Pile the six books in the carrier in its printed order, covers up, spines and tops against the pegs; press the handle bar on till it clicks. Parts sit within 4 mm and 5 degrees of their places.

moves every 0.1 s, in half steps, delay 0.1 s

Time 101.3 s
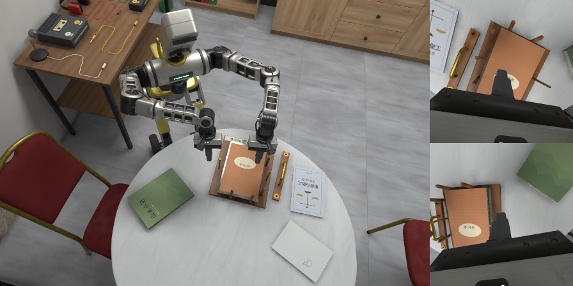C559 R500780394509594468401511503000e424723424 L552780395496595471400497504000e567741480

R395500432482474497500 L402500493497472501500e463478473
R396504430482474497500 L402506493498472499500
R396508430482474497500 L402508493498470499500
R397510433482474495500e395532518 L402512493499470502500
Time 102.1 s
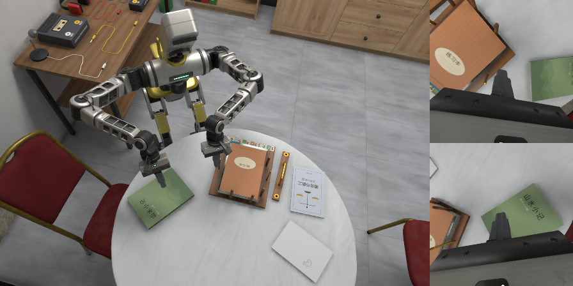C559 R455782364531582451408512461000e375735427 L508784391509594468408496462000e546735466

R402536437484474498500e445550526 L406538494497474501500
R408544439484476498500e457546524 L410546494497474501500
R419558448484480496500e470544516 L423558494497478501500
R435566458488484498500 L439564496498482499500
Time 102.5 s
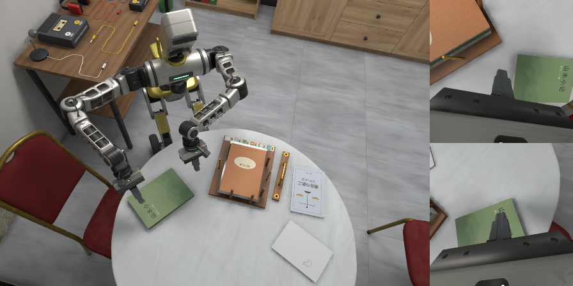C559 R433790350543574448418508443000e363746432 L488792389515594470417495444000e528738459

R461556474492488499500 L464558499500490500500
R483542487496494500500 L483544500500496500500
R495524496 L496522499
L498508499
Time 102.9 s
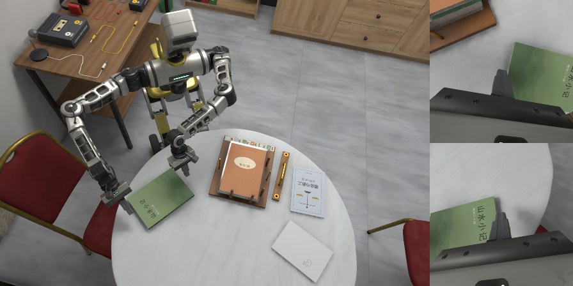C559 R424803343548570448423505436000e361753433 L479804389518594471423495436000e518745456

L500500500
hold
hold
R502512505 L496510499499500502500
R505526508 L495522496
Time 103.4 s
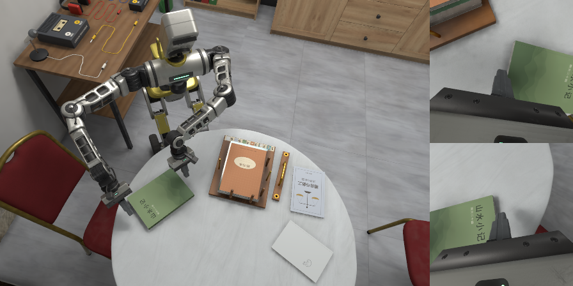C559 R424804343548570448423505436000e361753433 L478805389518594471423495437000e518745456

R504536506 L495532496
R503538503 L497536497
R502532501 L499534497500498500500
R502526501 L496526499
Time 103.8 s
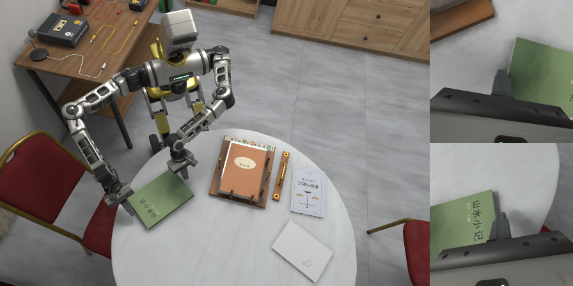C559 R424810344548570448423505436000e361755433 L477811388518594470423495436000e517749456

R509514505 L491514496
R517506513 L486504492
R522500515 L484498492
R525500514 L483498494
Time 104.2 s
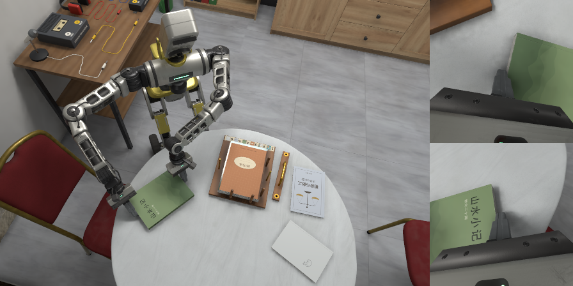C559 R426814346548570447423505436000e361756432 L476815387518594471424495436000e514751455

R527500514 L481498493
hold
hold
hold
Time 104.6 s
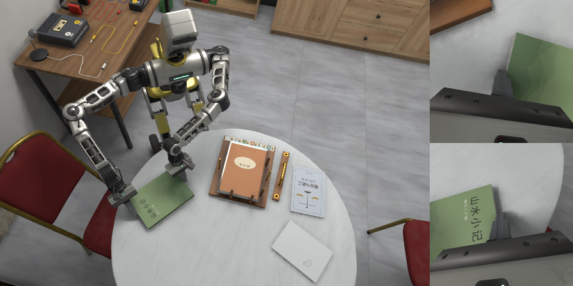C559 R426814346546570446422503438000e361755432 L476815387520594473424498435000e512752455

hold
R527484514 L483482494
R530464516 L487462495
R539438517503492497500e502478501 L494436500493500506500
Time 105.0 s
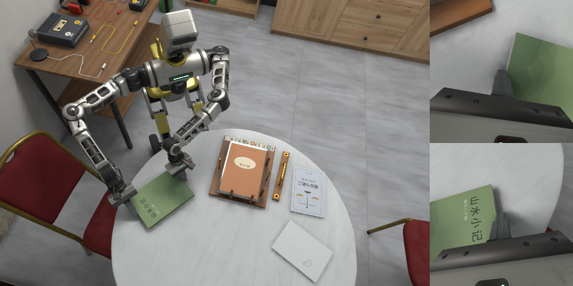C559 R426812346546571446422503438000e361755433 L476813387521594473424498435000e512752455

R548424520503490497500e504472500 L502422507493498506500
R565418525504488495500e510472495 L516416515495496507500
R580418531504486495500e519470488 L529416524495494507500
R594424534504482495500 L540422530495490507500
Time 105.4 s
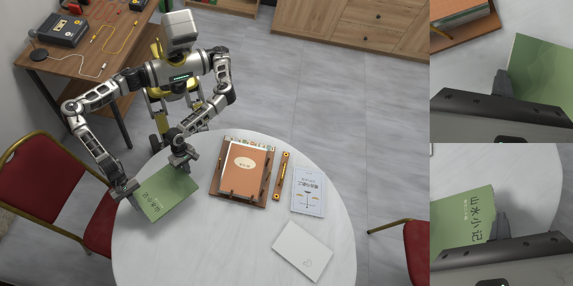C559 R433797348547571448424503435000e362750432 L481798391522594474427498432000e518743457

R603434537502480494500 L547432535495488507500
R607444539501480496500 L550444536496488505500
R610448542501480496500 L554450538494488504500
R614458543504480495500 L555456540493486506500
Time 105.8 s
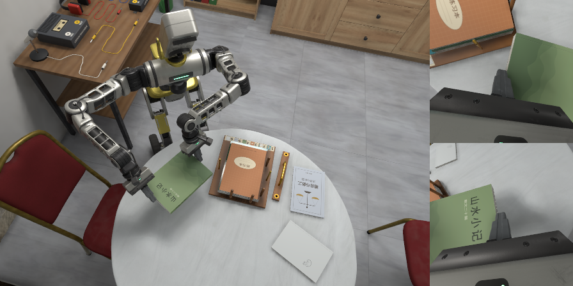C559 R451784352552571453431502427000e369744428 L495785400524594476434498425000e532733462

R616464544504480495500 L557462541495486507500
R617468547504478495500e561474476 L558466539496486505500
R616472549504478495500 L560470538494486504500
R616476549501478496500 L560476538494486504500
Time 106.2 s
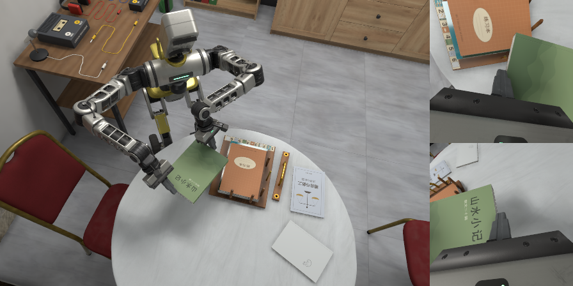C559 R472778358557571460440503420000e380739423 L510779411527594479443498418000e547727470

R618482549503478497500 L560478538494486504500
R617484551504478495500 L559482537494486504500
R615488552504478495500 L559486535494486504500e551492552
R617490553504478495500 L560490534494486504500
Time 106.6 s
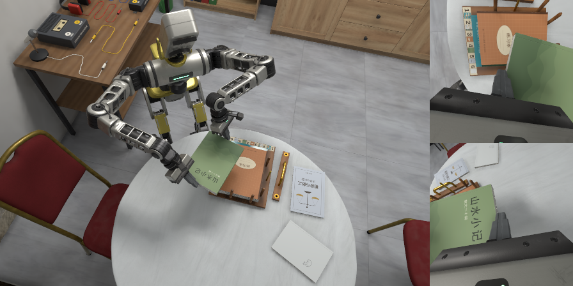C559 R494775365562571467450503413000e395736419 L525776422529594482453498412000e559726480

R616494555504480495500 L562492534494484504500
R616498555504480495500 L562496534492484503500
R615500557503478497500 L561498532492486503500
R613508558503478497500 L559504531495486502500
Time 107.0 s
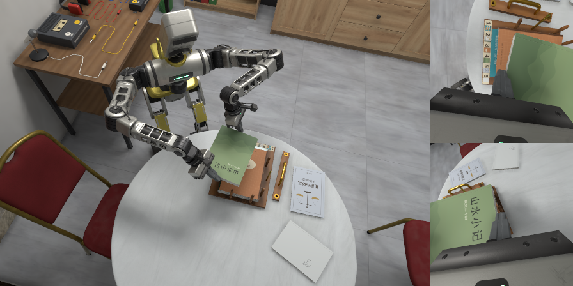C559 R515774372565571474461503408000e412737417 L539776432531594485464497407000e570726492

R611512557506478496500 L558508528493486502500
R601518556506480496500 L551516524492488503500
R587524552505484498500 L544520519492490503500
R564526546504486495500 L527522508493494502500
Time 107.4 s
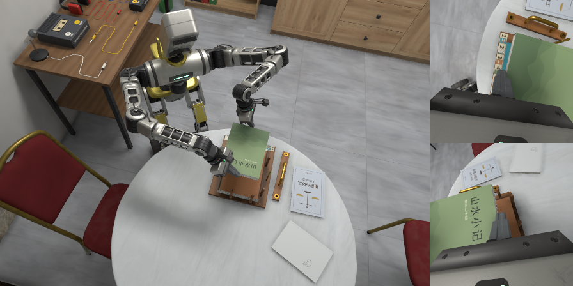C559 R535778378567571481471503404000e430741418 L553780440532594489474498404000e578731503

R541526537 L513520499493498502500
R525516531 L502510490493500502500
R518502531505494498500 L496500488
R515498529
